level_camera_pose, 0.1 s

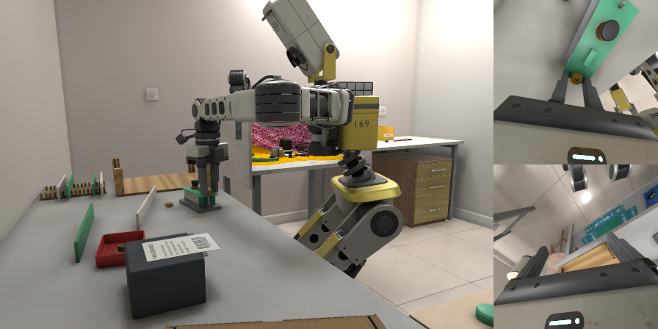R -32 107 1295, 0 100 0, 1 0 -100, 110. L -105 217 896, 0 100 0, 65 0 76, 28. Base. Camera 1022, 0 17 99, 100 2 0
R492527574500600500501500400110 L474554474500600500565500576028 B500500500

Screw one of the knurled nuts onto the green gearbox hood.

L474555474500600500567500574000
